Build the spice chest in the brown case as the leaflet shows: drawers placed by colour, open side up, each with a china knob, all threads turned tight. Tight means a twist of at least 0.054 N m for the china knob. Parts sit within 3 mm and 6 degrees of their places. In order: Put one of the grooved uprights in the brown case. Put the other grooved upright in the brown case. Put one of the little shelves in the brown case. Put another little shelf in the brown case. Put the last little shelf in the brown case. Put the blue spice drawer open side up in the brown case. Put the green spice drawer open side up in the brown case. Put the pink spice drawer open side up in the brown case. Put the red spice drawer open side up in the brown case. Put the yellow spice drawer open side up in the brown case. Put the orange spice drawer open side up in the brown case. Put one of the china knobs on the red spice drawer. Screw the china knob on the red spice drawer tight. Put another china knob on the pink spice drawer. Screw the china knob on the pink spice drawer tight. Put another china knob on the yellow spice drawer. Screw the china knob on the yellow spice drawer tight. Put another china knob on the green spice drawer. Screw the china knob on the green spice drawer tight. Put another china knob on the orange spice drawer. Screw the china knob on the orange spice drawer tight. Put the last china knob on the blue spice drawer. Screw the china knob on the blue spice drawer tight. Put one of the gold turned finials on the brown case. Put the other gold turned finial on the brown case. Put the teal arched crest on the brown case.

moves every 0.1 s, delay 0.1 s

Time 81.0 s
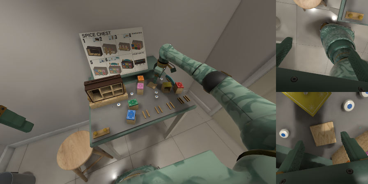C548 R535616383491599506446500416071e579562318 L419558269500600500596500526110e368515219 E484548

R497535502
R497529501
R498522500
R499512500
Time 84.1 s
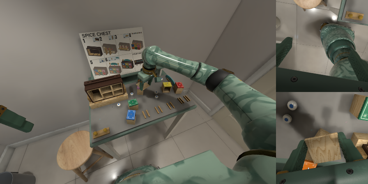C548 R512604355493599508424500435060e579559319 L419558269500600500596500526110e368515219 E484548

R446497464500512501500
R445499466500511500500e451497504
R444501469500510500500e447499500
R442502471500510501500
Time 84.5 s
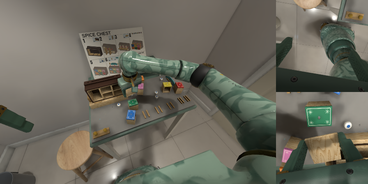C548 R489603339495599509414500450060e560556322 L419558269500600500596500526110e368515219 E484548

R441503473500509501500
R441504476501507501500
R445505480501504501500
R451504486
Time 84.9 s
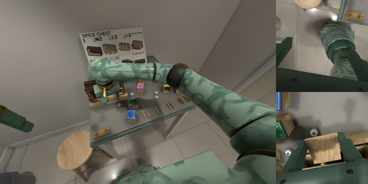C548 R461605326497600509407500463060e536555319 L419558269500600500596501526110e368515219 E484548

R463503494
R473503500
R486501503
R496500502
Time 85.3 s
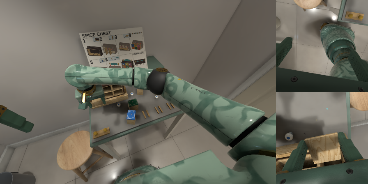C548 R444606323497600509406500465060e519554311 L419558269500600500596500526110e368515219 E484548

R501499501500500500500
hold
hold
R499500502
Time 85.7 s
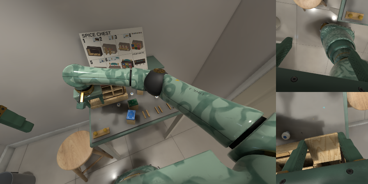C548 R443606323496599510407500465060e517554311 L419558269500600500596500526110e368515219 E484548

R499499504500500501500
R499499505
R498499506
R498500507
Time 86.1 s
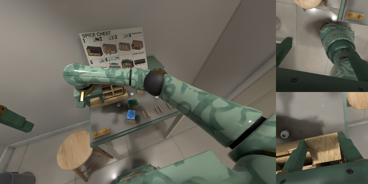C548 R443606325496599509407499464060e517554311 L419558269500600500596500526110e368515219 E484548

R498499506
hold
hold
R500500500
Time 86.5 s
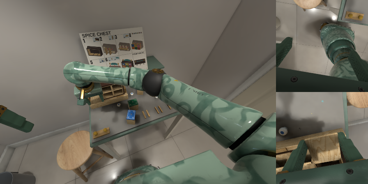C548 R442606327496599509407499465060e516554310 L419558269500600500596500526110e368515219 E484548

hold
hold
R497499509
R494499518
R492500520
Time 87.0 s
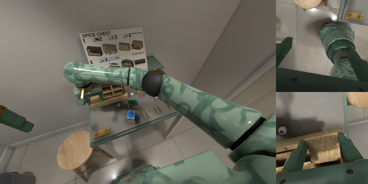C548 R441606329496599509407499464060e515553309 L419558269500600500596500526110e368515219 E484548

R493500518
R496499512
R499499504501500500510
R500500500500500500509
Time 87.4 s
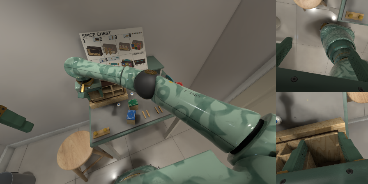C548 R439606336496599509407499465060e509551305 L419558269500600500596500526110e368515219 E484548

hold
hold
R500499499501500500500
R502500494505501502500
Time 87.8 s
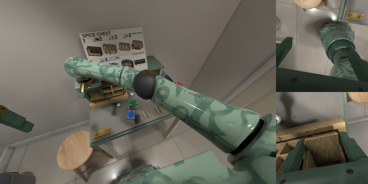C548 R439606336496600509407499465069e509551305 L419558269500600500596500526110e368515219 E484548

R505502487509501503500
R507503485509500503500
R506501487507500503500
R503501492504500502500
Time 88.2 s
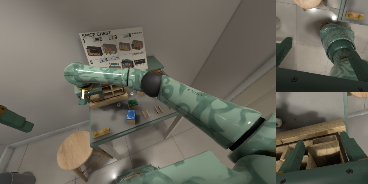C548 R440607332493598519406500465069e516554310 L419558269500600500596500526110e368515219 E484548

hold
hold
R500499499500500499460
R500499499500500500460
